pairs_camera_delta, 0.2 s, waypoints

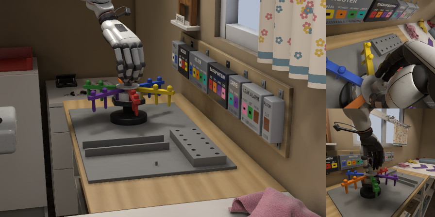R -119 -113 1868, 0 96 28, 66 21 -72, 40, tips 21 36 176, 30 97 178, 6 97 178, -18 98 173, -39 101 155. Base. Camera 583, 0 -96 -28

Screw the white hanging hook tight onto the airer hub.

position x=-2 y=+0 z=+0 rotation rx=+0.0 ry=-18.4 rz=-5.9 grip=+1 thumb thumb_x=+0 thumb_y=+0 thumb_z=+0 index index_x=+0 index_y=+0 index_z=+0 middle middle_x=+0 middle_y=+1 middle_z=+0 little little_x=+1 little_y=-1 little_z=+0
